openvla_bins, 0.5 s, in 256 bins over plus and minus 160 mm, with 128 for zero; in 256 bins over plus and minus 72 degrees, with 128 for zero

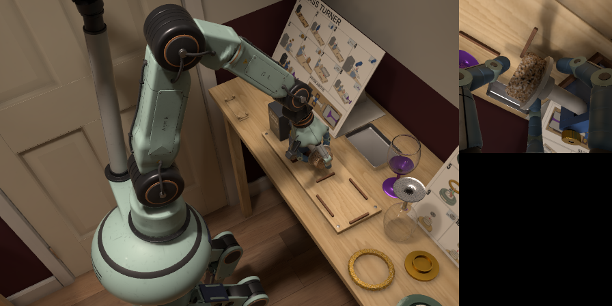R 250 6 1300, 41 61 68, -38 -57 73, 63, tips 0 -43 146, 33 18 146, -32 18 146. Base. Camera 1101, -13 -64 -75

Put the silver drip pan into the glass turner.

127 126 125 128 128 128 115 128 132 129 127 128 128 129 128 128 128 128 128
